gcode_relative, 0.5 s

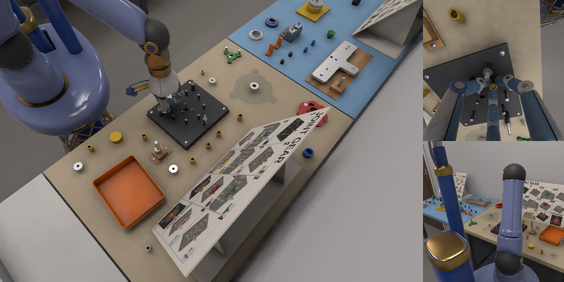R 362 306 894, 0 0 -100, -82 57 0, 10, tips 0 -14 146, 11 6 145, -12 6 146. Base. Camera 810 146 1517, -38 29 -88, 56 83 3

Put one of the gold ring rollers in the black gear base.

G91 G1 X0.0 Y0.0 Z0.0 A0.0 B0.0 C0.0 S21.8
M100 (thumb) 0.0 -12.2 3.0
M100 (index) 12.0 6.8 3.9
M100 (middle) -11.9 7.8 4.4
